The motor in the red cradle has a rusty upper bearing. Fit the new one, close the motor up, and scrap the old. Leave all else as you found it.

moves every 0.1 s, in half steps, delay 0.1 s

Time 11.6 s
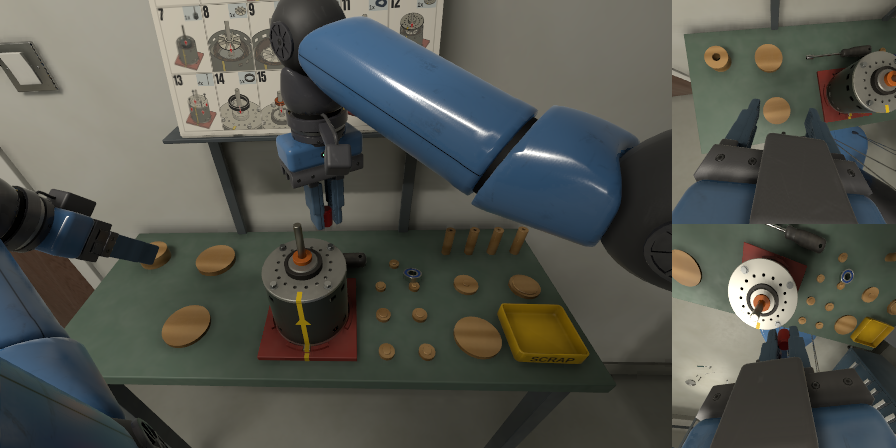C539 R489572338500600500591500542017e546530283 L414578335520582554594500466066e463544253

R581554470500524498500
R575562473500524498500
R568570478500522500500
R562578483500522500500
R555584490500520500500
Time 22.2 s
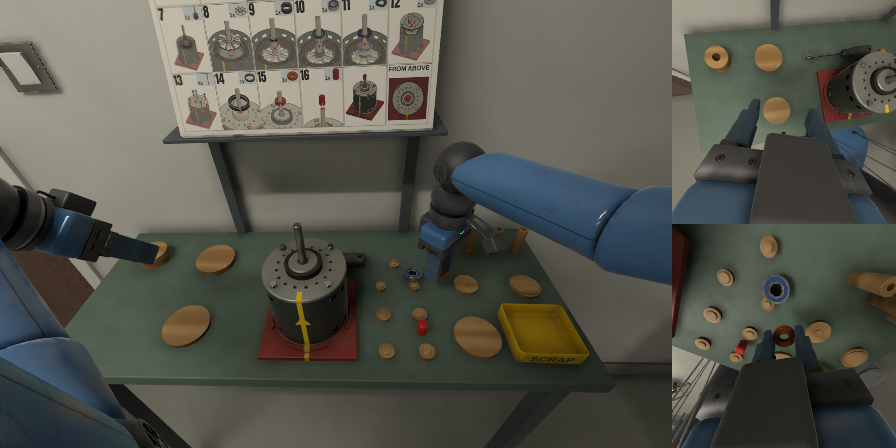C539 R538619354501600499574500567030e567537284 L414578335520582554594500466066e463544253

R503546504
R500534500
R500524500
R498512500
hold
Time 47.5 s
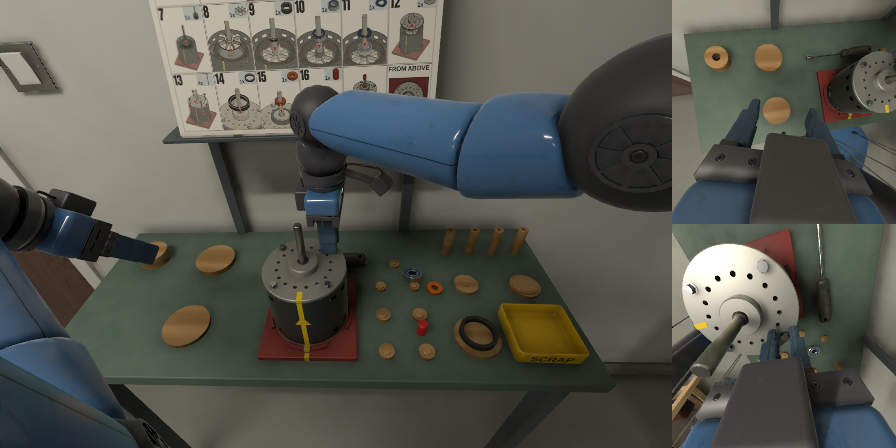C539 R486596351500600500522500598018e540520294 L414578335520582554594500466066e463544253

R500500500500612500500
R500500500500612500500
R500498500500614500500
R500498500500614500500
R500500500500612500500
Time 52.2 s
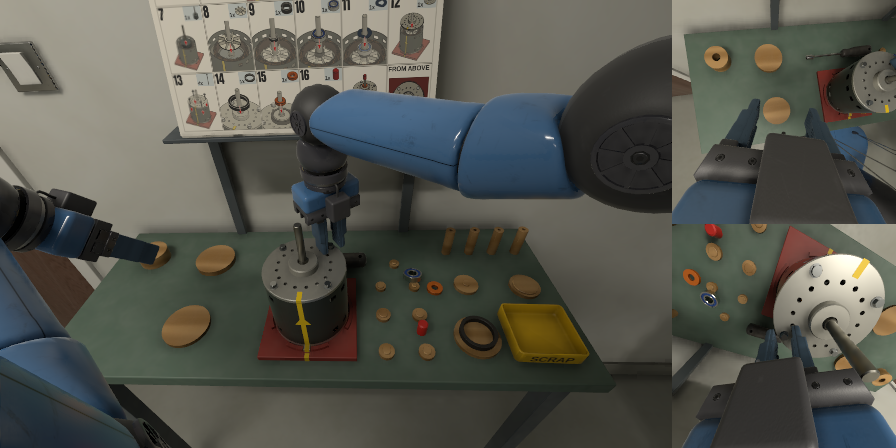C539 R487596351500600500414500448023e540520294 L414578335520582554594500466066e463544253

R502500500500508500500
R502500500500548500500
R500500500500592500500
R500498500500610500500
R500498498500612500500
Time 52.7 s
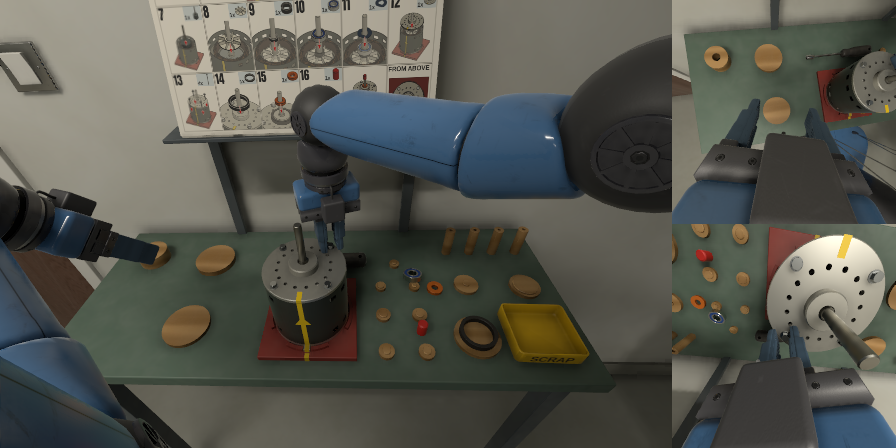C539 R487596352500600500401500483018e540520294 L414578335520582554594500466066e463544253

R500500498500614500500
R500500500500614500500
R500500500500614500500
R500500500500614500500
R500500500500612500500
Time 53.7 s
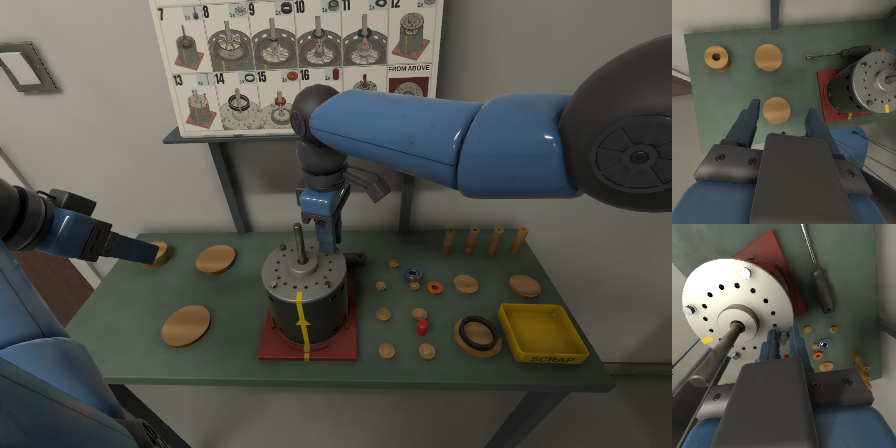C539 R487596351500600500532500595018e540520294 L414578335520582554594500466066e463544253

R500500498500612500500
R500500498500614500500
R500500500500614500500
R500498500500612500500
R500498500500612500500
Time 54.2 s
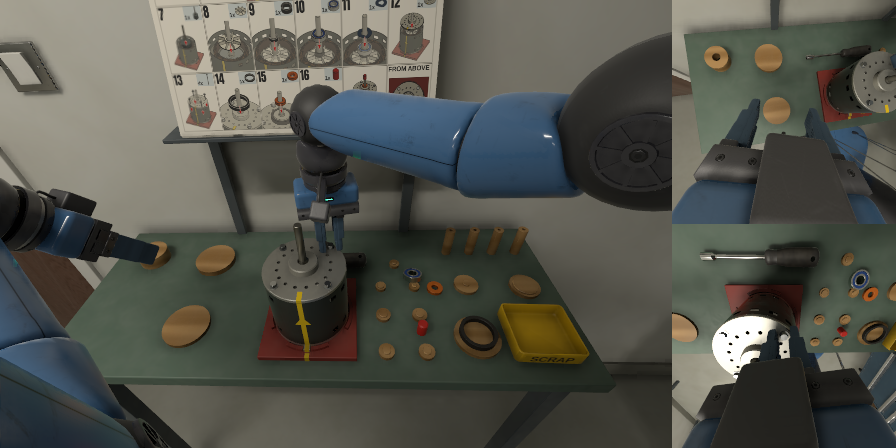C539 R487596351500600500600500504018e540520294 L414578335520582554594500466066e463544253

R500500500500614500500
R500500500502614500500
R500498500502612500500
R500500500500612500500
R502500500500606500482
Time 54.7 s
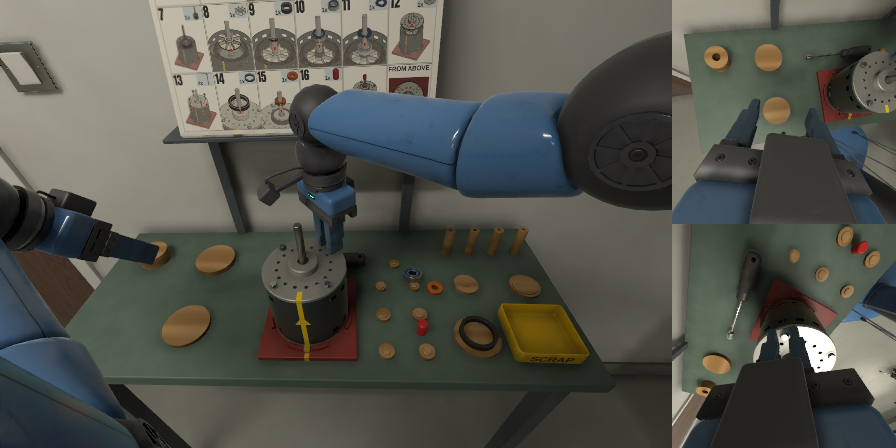C539 R486596351501600500550500413018e540520294 L414578335520582554594500466066e463544253

R500498500500566500500
hold
R500500500
hold
hold
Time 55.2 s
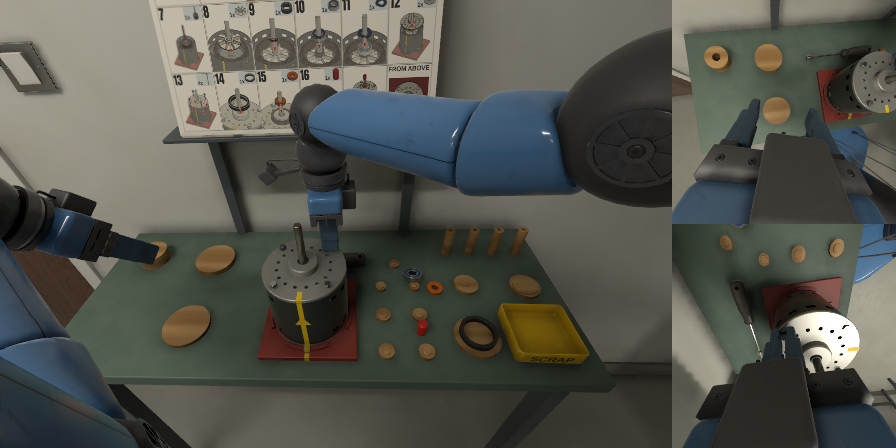C539 R487596351501600500502500400009e539520295 L414578335520582554594500466066e463544253

hold
hold
R500500500500452500500
R500500500500404500500
R500500500500390502500
R500500500500388502500
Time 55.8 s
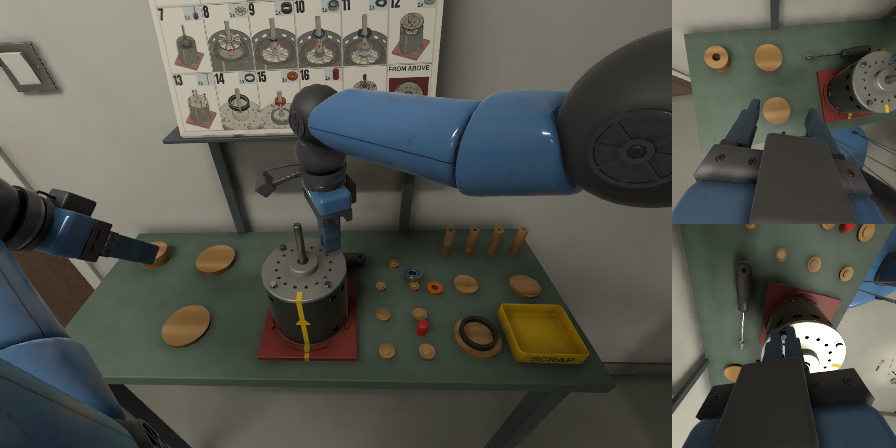C539 R487596352501600500547500412009e539519295 L414578335520582554594500466066e463544253

R500500500500386500500
R500500500500386500500
R500500498500386500500
R500500500500388500500
R502500500500388500500
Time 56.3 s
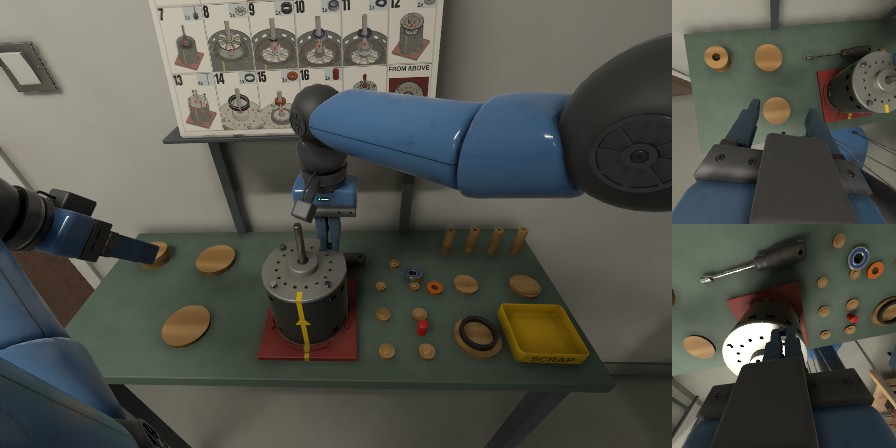C539 R486596352500600500600500501009e540520294 L414578335520582554594500466066e463544253

R502500500500386500500
R500500500500386498500
R500500498500388498500
R500500500500386500500
R502500500500386500500
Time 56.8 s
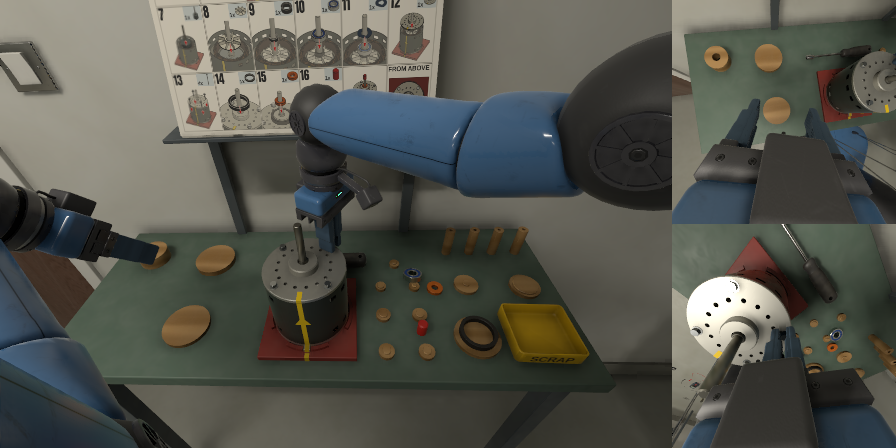C539 R486596352500600500546500589009e540520294 L414578335520582554594500466066e463544253

R502500500500388500500
R502500500500388500500
R500500500500386500500
R500500500500386500500
R500500500500386500500
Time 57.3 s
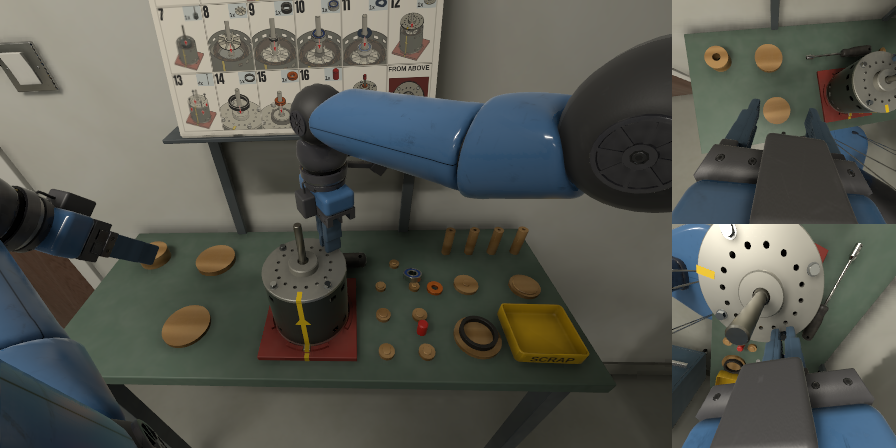C539 R486596351500600500442500581009e540520294 L414578335520582554594500466066e463544253

R502500500500388498500
R502500500500388500500
R500500500500386500500
R500500500500386500500
R500500500500394500514
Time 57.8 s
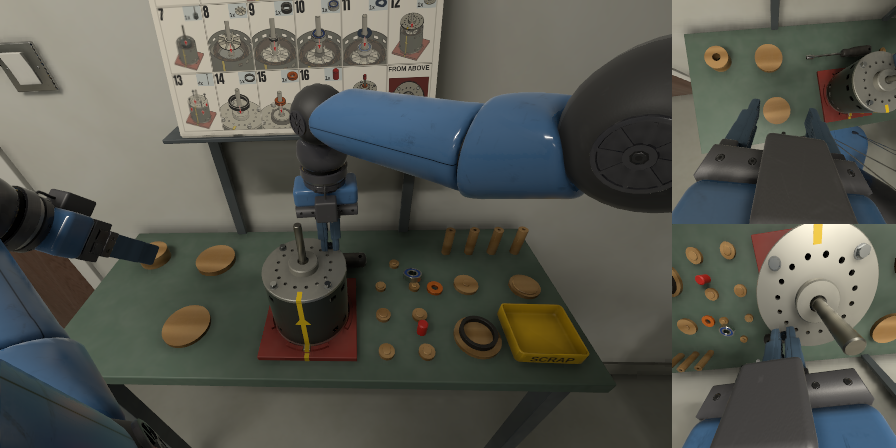C539 R487595351500600500401500486009e540520294 L414578335520582554594500466066e463544253

R500500500500434500509
hold
hold
R500500500500508500500
R502498500500548500500
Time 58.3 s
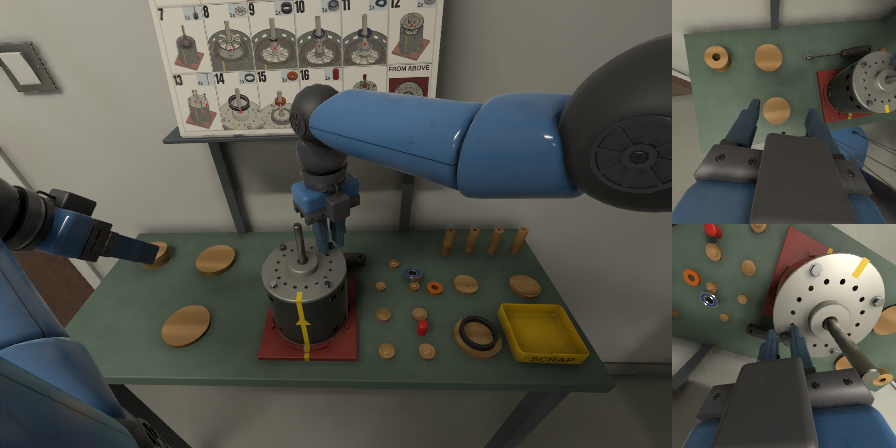C539 R486596352500600500414500449020e540520294 L414578335520582554594500466066e463544253

R502498500500592500500
R500500498500610500500
R500500500500612500500
R500500500500614500500
R500498500500614500500
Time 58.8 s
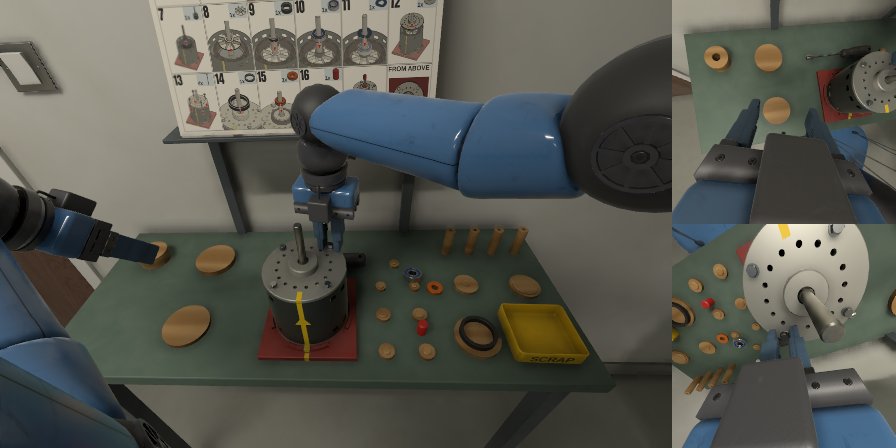C539 R487596351500600500403500526018e540520294 L414578335520582554594500466066e463544253

R500498498500614500500
R500500500500614500500
R500500500500612500500
R500498500500612500500
R500500500500614500500
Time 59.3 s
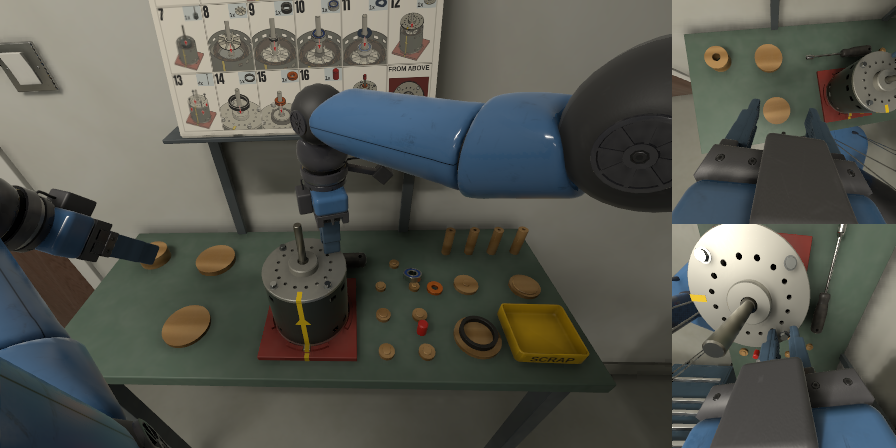C539 R487595351500600500489500599018e540520294 L414578335520582554594500466066e463544253

R500500500500614500500
R500500500500614500500
R500500498500614500500
R500498498500612500500
R502498500500612500500
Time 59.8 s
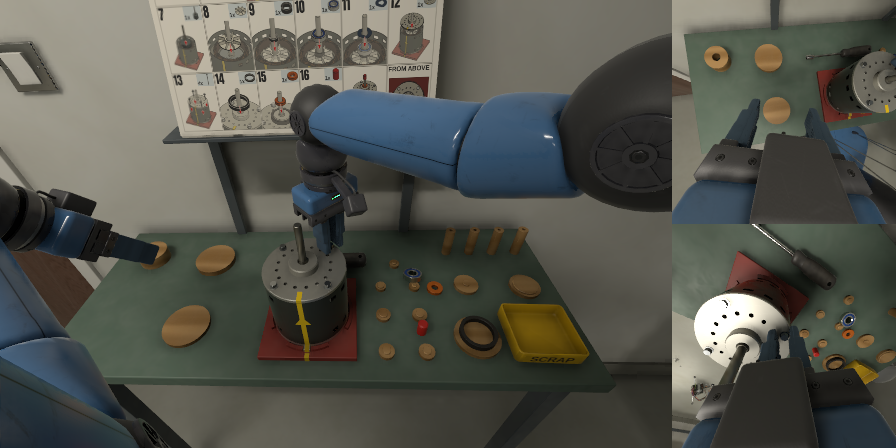C539 R486596351500600500583500555018e540520294 L414578335520582554594500466066e463544253

R502500500500614500500
R500500500500614500500
R500500500500612500500
R500500500500612500500
R500500500500614500500
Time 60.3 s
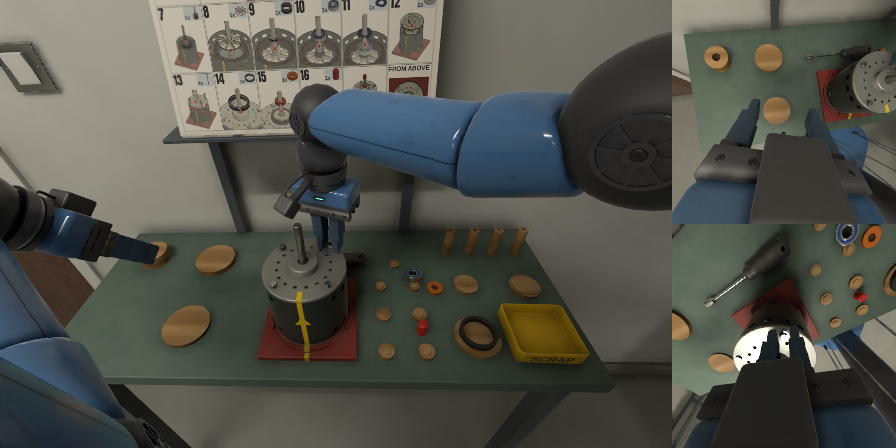C539 R487596351500600500588500452018e540520294 L414578335520582554594500466066e463544253

R500498500502614500500
R500498500502614500500
R500500500500604500482
R500500500500564500500
R500498500500522500500
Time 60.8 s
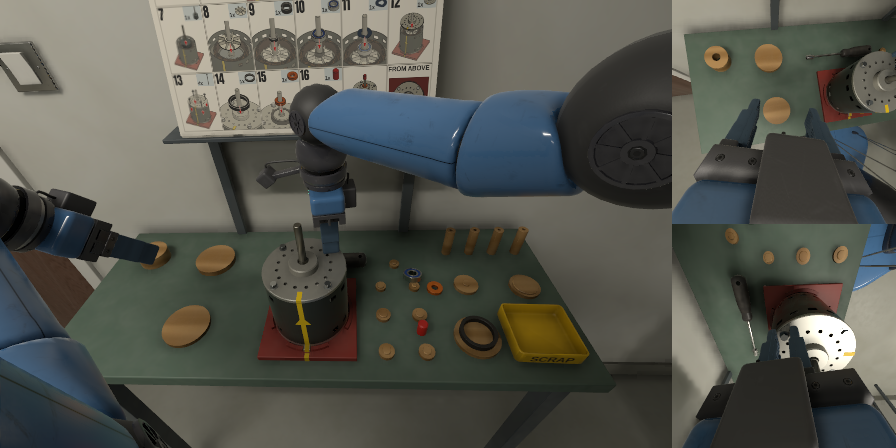C539 R487596351501600500511500401018e539520294 L414578335520582554594500466066e463544253

hold
hold
hold
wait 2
R500500500500452500500
R500500500500404500500
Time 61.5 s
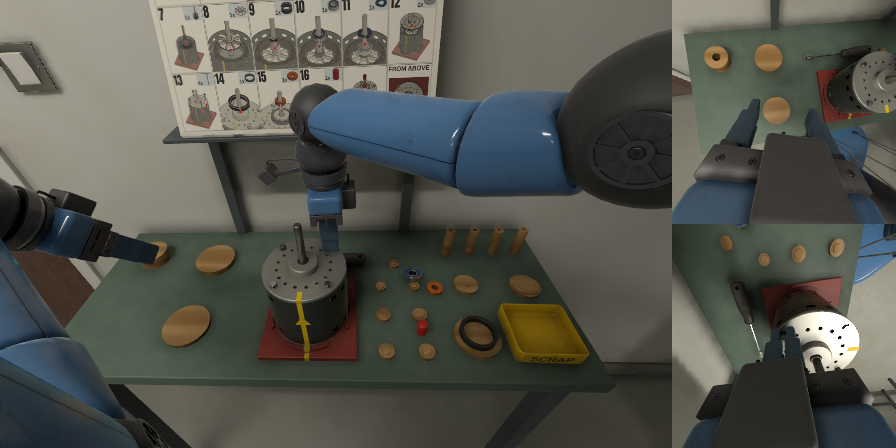C539 R487596351501600500507500400009e539520294 L414578335520582554594500466066e463544253

R500500500500388500500
R500500500500386500500
R500500500500386500500
R500500500498388500500
R500500500498388500500
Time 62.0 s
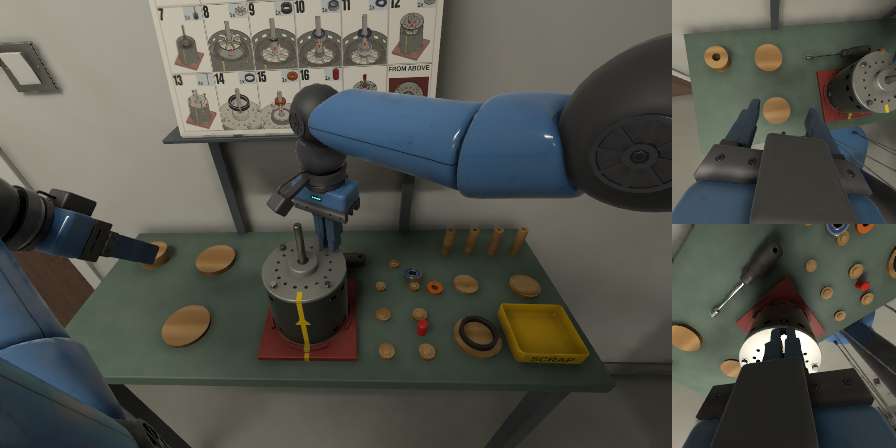C539 R487595352500600500586500449009e540520294 L414578335520582554594500466066e463544253

R500500500500388500500
R500500500500386500500
R500500500500386500500
R500500500500386500500
R500500500500386500500
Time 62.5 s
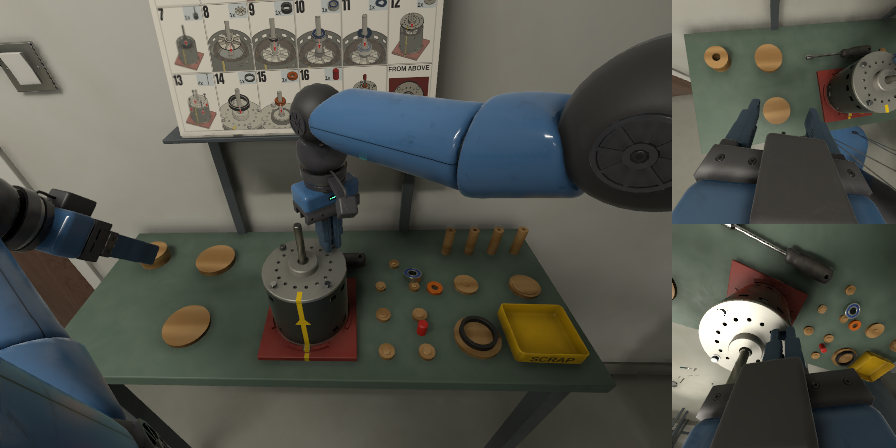C539 R486595352500600500585500552009e540520294 L414578335520582554594500466066e463544253

R500500500500386500500
R500500500500386500500
R500500500500388500500
R500500500500388500500
R502500500500386500500
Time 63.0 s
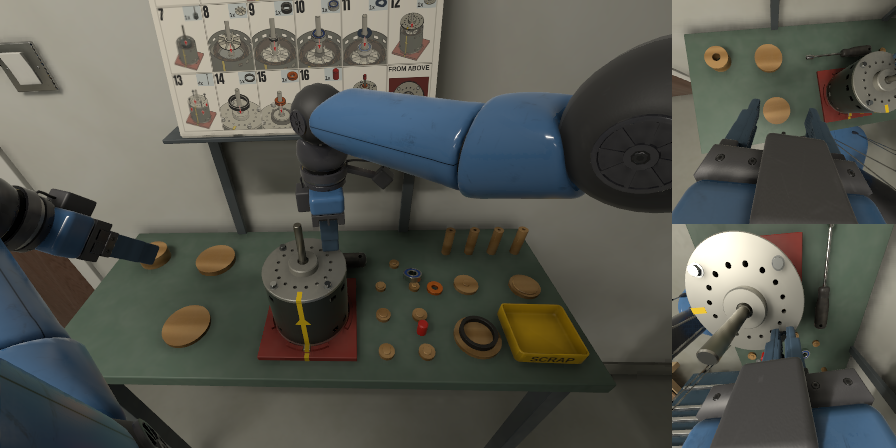C539 R486595351500600500482500598009e540520294 L414578335520582554594500466066e463544253

R502500500500386498500
R500500500500386498500
R500500500500386500500
R500500500500388500500
R500500500500388500500
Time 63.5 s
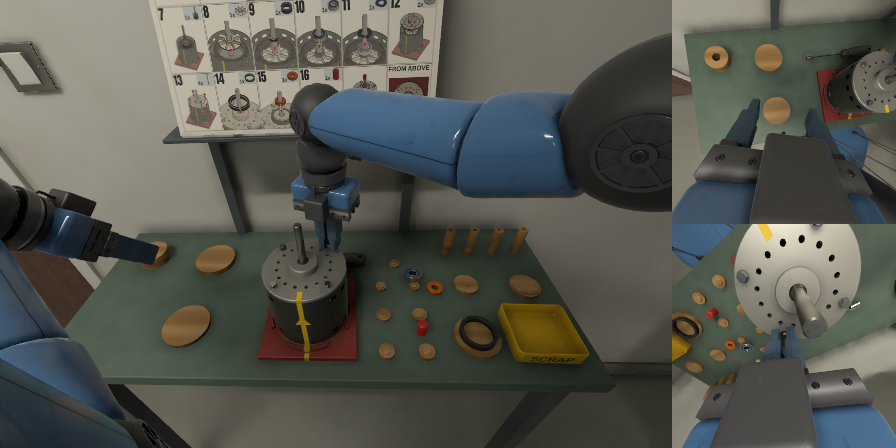C539 R486595351500600500404500529009e540520294 L414578335520582554594500466066e463544253

R500500500500386500500
R500500500500394500514
R500500500500436500509
R502500500500478500500
hold
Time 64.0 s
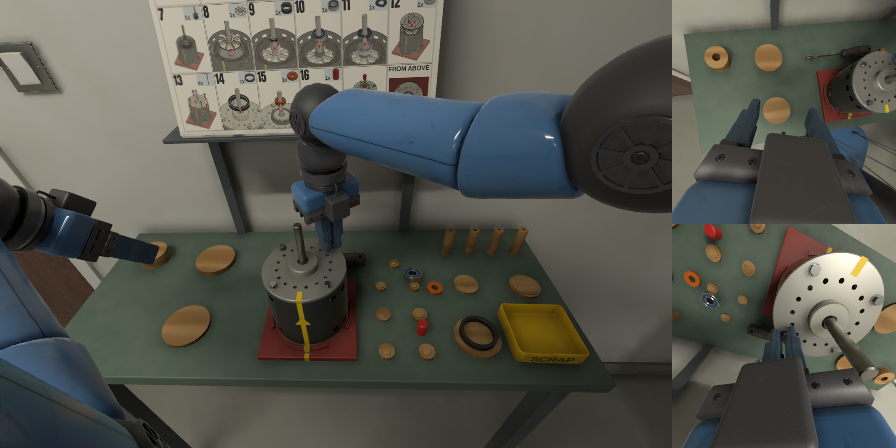C539 R487595351500600500414500449017e540520294 L414578335520582554594500466066e463544253

R500500500500510500500
R500498500500550500500
R500498498500592500500
R500500498500610500500
R500500500500612500500
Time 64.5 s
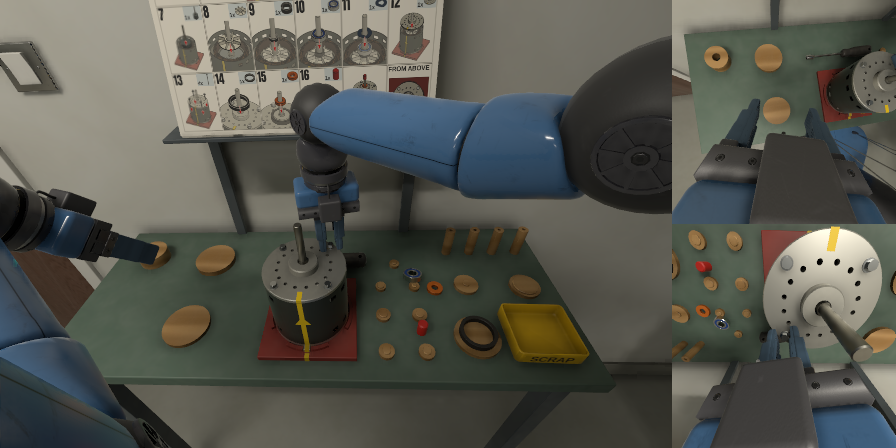C539 R487595351500600500400500494018e540520294 L414578335520582554594500466066e463544253

R500498500500612500500
R500498500500614500500
R500500500500614500500
R500500500500612500500
R500500500500612500500
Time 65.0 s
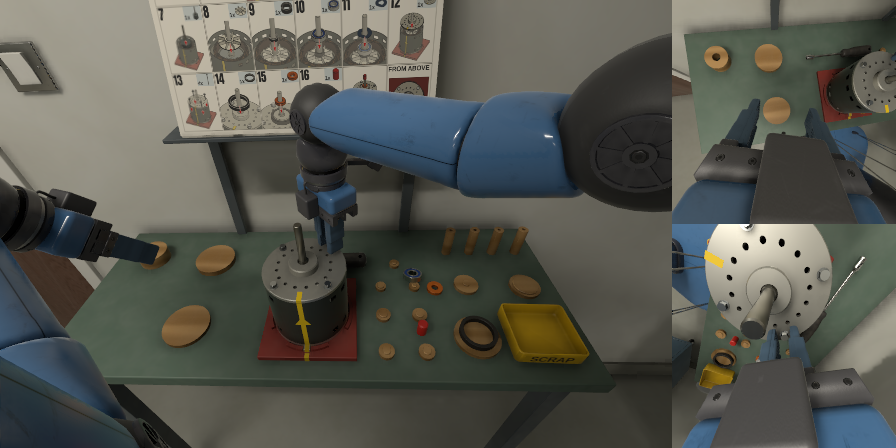C539 R487595351500600500448500586018e540520294 L414578335520582554594500466066e463544253

R500500500500614500500
R500498500500614500500
R500498500500612500500
R502500498500614500500
R502500498500614500500
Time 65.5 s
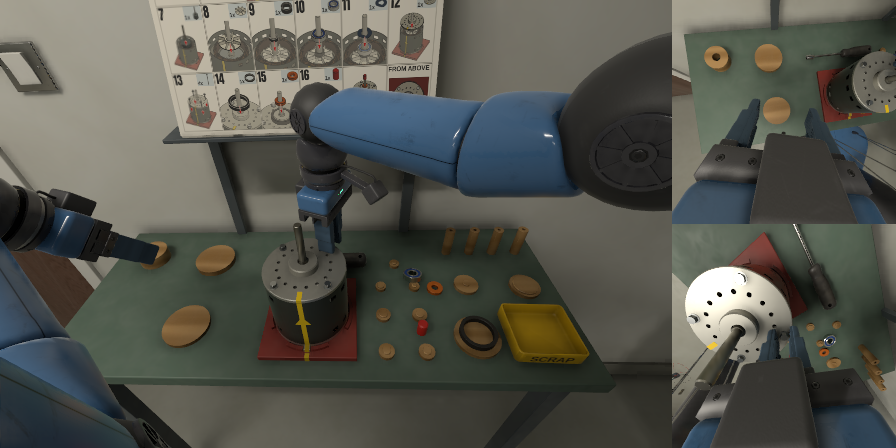C539 R486595352500600500552500585018e540520294 L414578335520582554594500466066e463544253

R500500500500612500500
R500500500500612500500
R500500500500614500500
R500500500500614500500
R500498500500614500500
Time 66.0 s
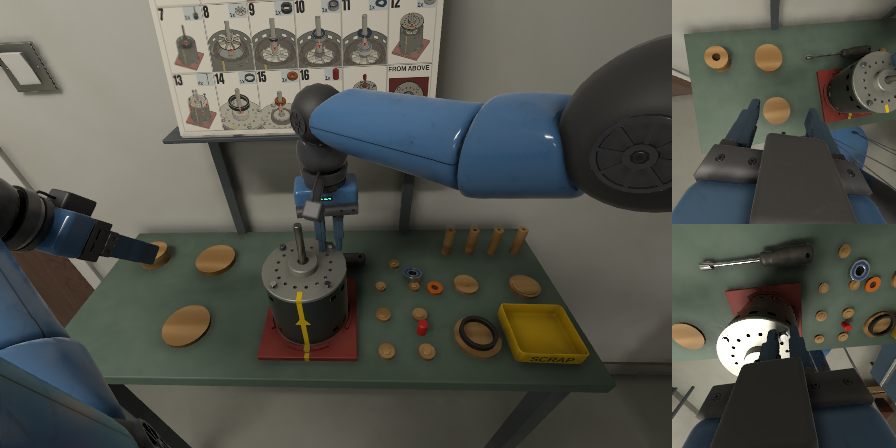C539 R487595351500600500600500493018e540520294 L414578335520582554594500466066e463544253

R500498500500614500500
R500500500500612500500
R500500500502612500500
R500498500502614500500
R500500498500606500482
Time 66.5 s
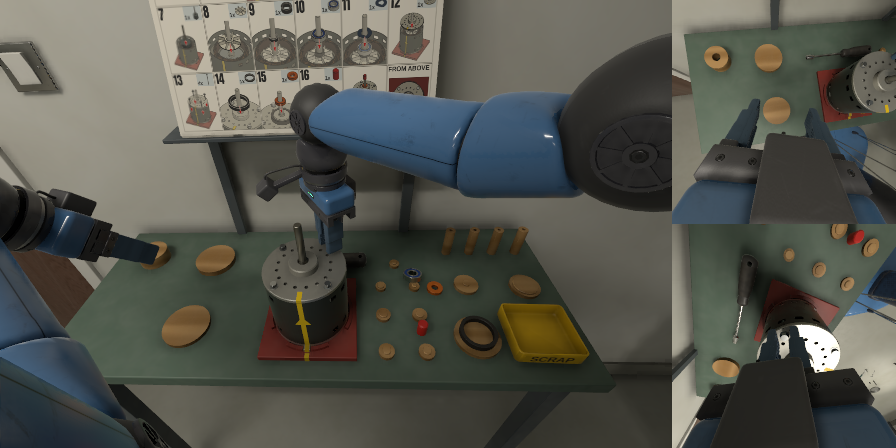C539 R487595351500600500540500408018e540520294 L414578335520582554594500466066e463544253

R500500500500564500500
R500500500500522500500
hold
hold
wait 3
R502500500500450500500
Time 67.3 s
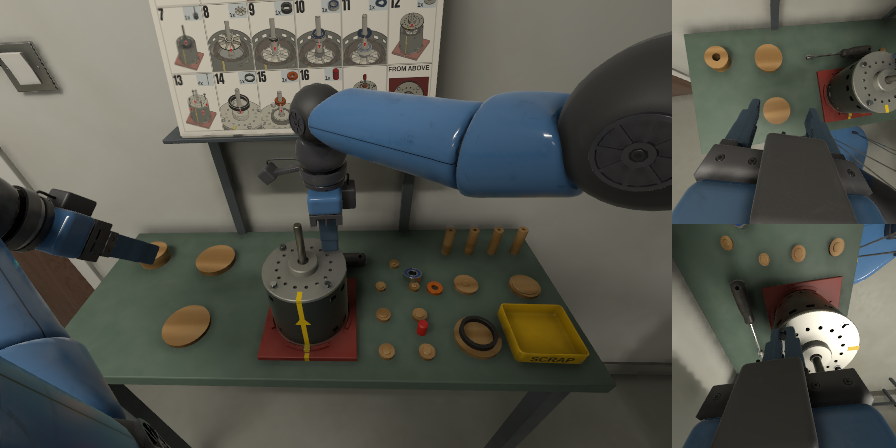C539 R486595351500600500501500400009e540520294 L414578335520582554594500466066e463544253

R502500500500402500500
R502500500500388500500
R502500500500388500500
R500500500500388500500
R500500500500386500500
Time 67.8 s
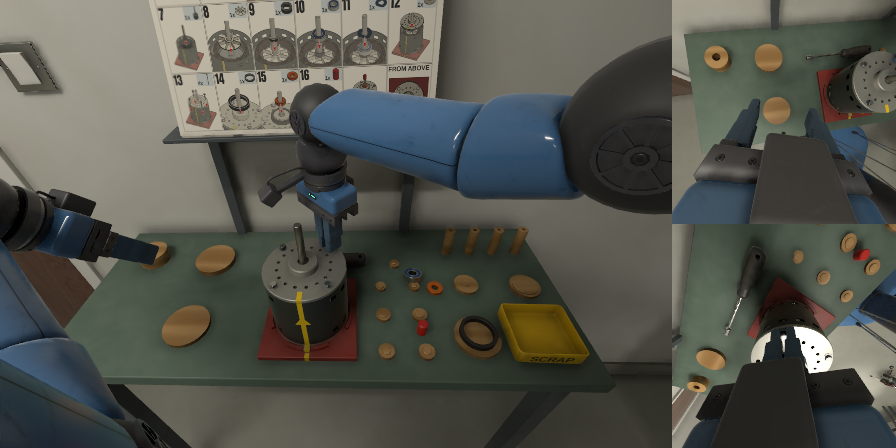C539 R486595351500600500573500431009e540520294 L414578335520582554594500466066e463544253

R500500500500386500500
R500500500500388498500
R500500500500386498500
R500500500500386500500
R500500500498386500500
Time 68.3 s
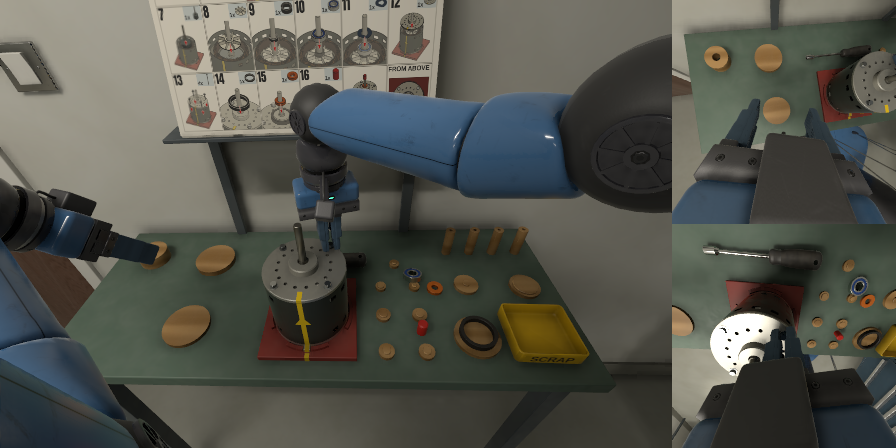C539 R487595351500600500594500533009e540520294 L414578335520582554594500466066e463544253

R500500500500388500500
R500500500500388500500
R500498500500386500500
R500498500500386500500
R500498500500388500500
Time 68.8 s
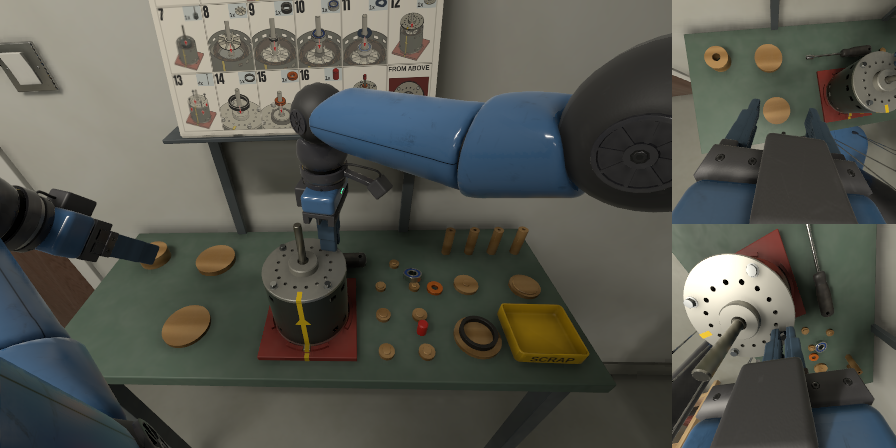C539 R487595351500600500514500599009e540520294 L414578335520582554594500466066e463544253

R500500500500386500500
R500500500500386500500
R500500500500386500500
R500500498500386500500
R500498498500388500500
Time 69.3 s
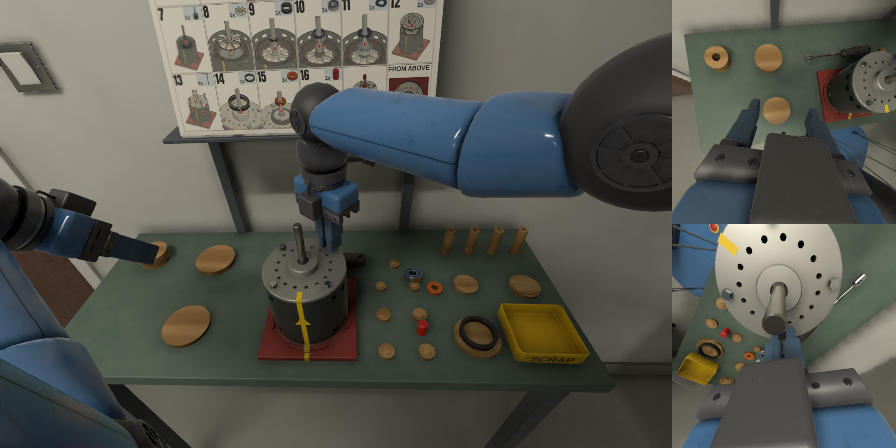C539 R487595352500600500419500558009e540520294 L414578335520582554594500466066e463544253

R500498498500388500500
R500500498500386500500
R502500498500394500514
R502500500500434500509
hold
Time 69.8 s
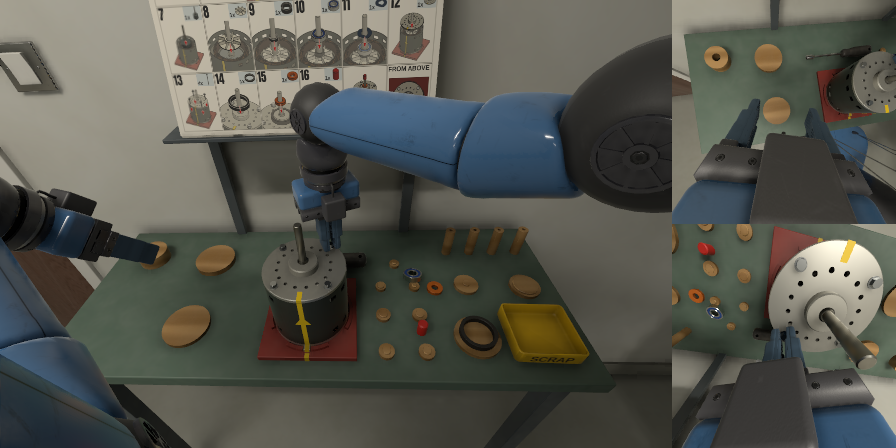C539 R486595352500600500410500457009e540520294 L414578335520582554594500466066e463544253

hold
R500498500
R500498500500500500500
R500498500500508500500
R500500500500546500500
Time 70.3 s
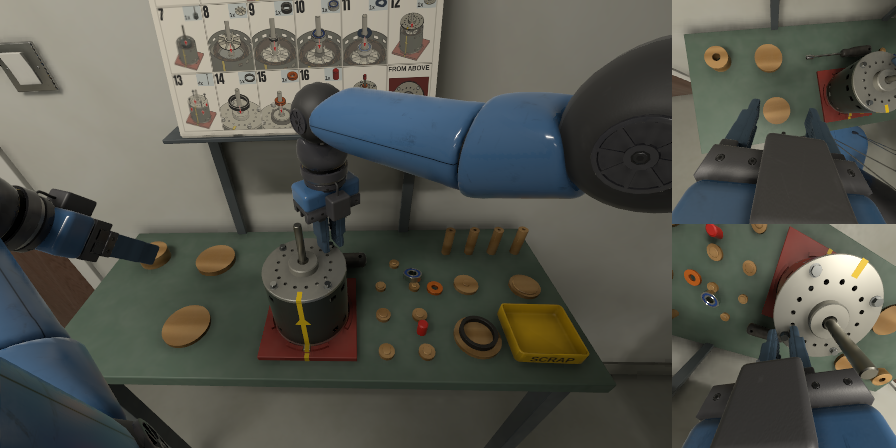C539 R487595351500600500414500449018e540520294 L414578335520582554594500466066e463544253

R500500500500588500500
R500500500500606500500
R500498500500608500500
R500498498500608500500
R500500498500608500500
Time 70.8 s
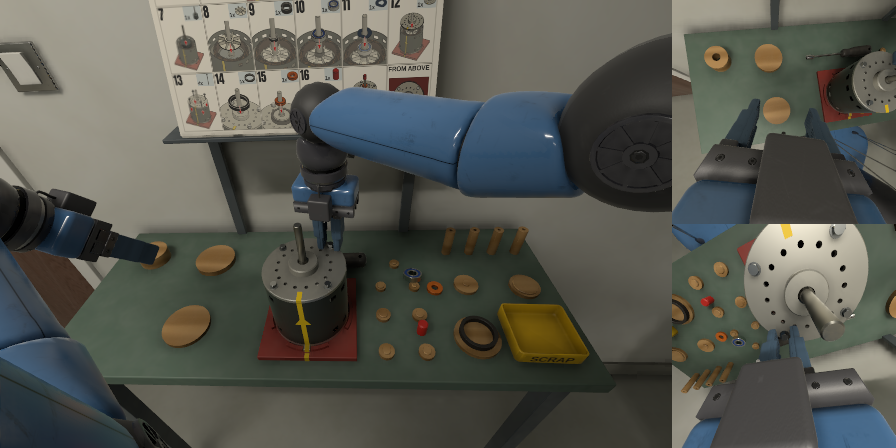C539 R487595352500600500403500523018e540520294 L414578335520582554594500466066e463544253

R500500500500608500500
R500500500500608500500
R500500500500610500500
R502500500500608500500
R502498500500608500500
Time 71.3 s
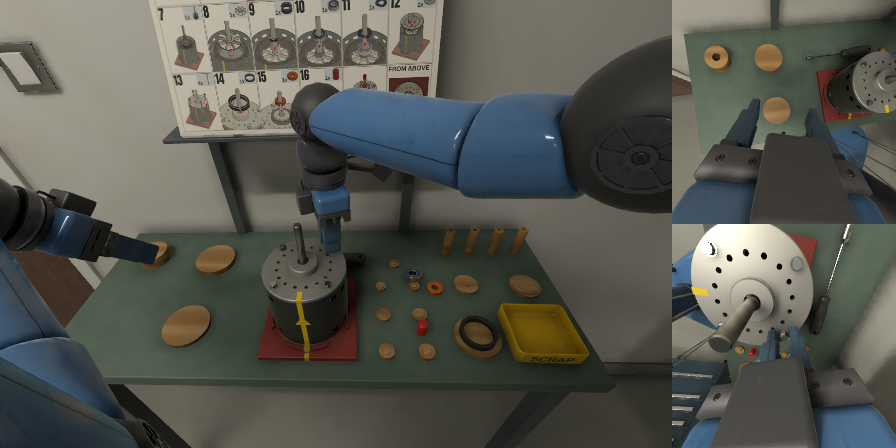C539 R486595351500600500481500598018e540520294 L414578335520582554594500466066e463544253

R500500500500610500500
R500500500500610500500
R500498498500608500500
R500498498500608500500
R500500500500608500500
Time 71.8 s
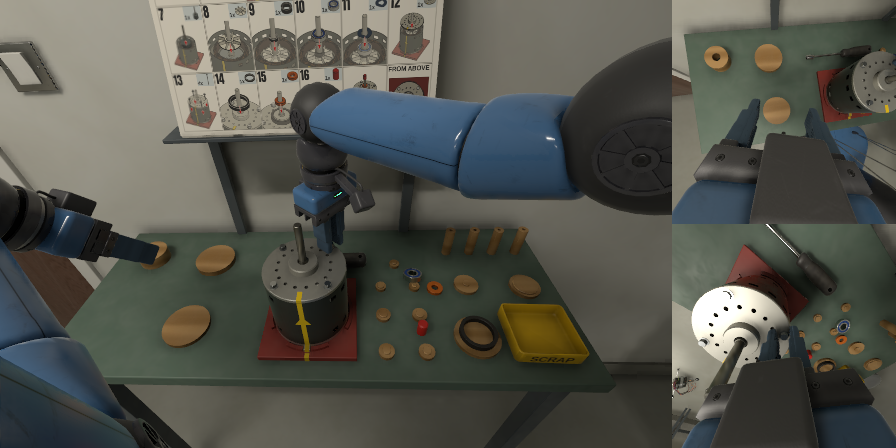C539 R487595351500600500576500565018e540520294 L414578335520582554594500466066e463544253

R500500500500608500500
R500500500500610500500
R500500500500610500500
R500498500500600500482
R500498500500562500500
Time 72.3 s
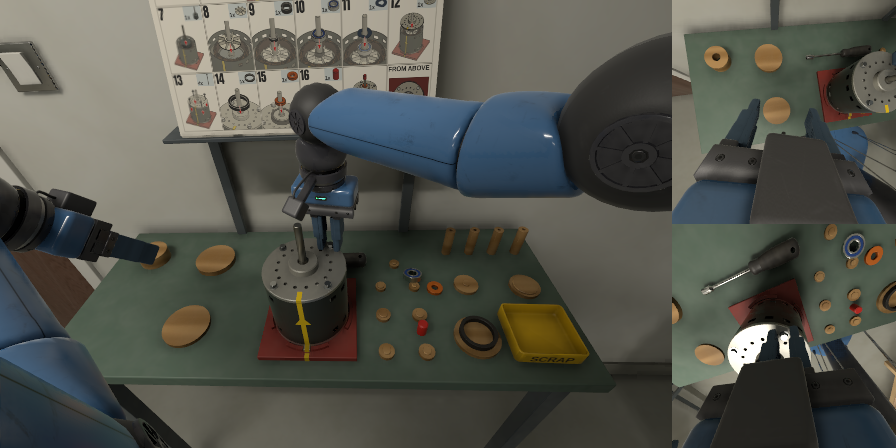C539 R486595351500600500595500468018e540520294 L414578335520582554594500466066e463544253

hold
hold
R502500500500500500500
hold
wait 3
R500500500500460500500
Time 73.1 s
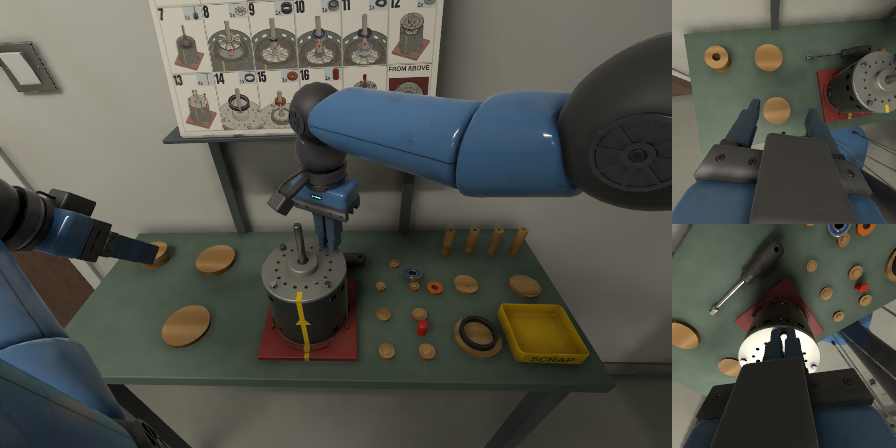C539 R486595351500600500587500451009e540520294 L414578335520582554594500466066e463544253

R500500500500420500500
R500500500500410500500
R500500500500410500500
R500500500500408500500
R500500500500408500500
